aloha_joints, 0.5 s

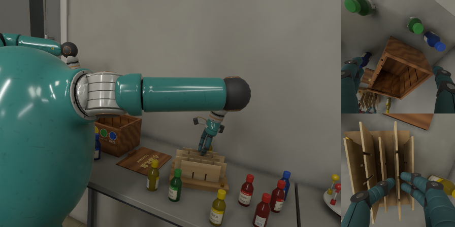R joints 80 83 -82 88 109 -69 -2, 480 -395 106, 1 18 -98, 94 34 8, 10, tips 0 -14 146, 12 13 147, -12 13 147. L joints 85 81 -65 121 -79 73 84, 411 201 209, 10 -25 -96, 91 42 -1, 126, tips 0 75 145, 12 -74 147, -12 -74 147. Torso joints 477. Base. Camera -456 -618 541, 88 37 -29, 42 -90 12
[1.481, 1.413, -1.138, 2.116, -1.371, 1.274, 1.471, 1.00, 0.000, 0.075, 0.145, 0.012, -0.074, 0.147, -0.012, -0.074, 0.147, 1.401, 1.447, -1.438, 1.530, 1.899, -1.202, -0.042, 0.08, 0.000, -0.014, 0.146, 0.012, 0.013, 0.147, -0.012, 0.013, 0.147, 0.477, 0.000, 0.000, 0.000]

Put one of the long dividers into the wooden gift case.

[1.481, 1.413, -1.138, 2.117, -1.371, 1.274, 1.471, 1.00, 0.000, 0.075, 0.145, 0.012, -0.074, 0.147, -0.012, -0.074, 0.147, 1.375, 1.431, -1.441, 1.521, 1.888, -1.173, -0.045, 0.08, 0.000, -0.015, 0.146, 0.012, 0.013, 0.147, -0.012, 0.013, 0.147, 0.477, 0.000, 0.000, 0.000]
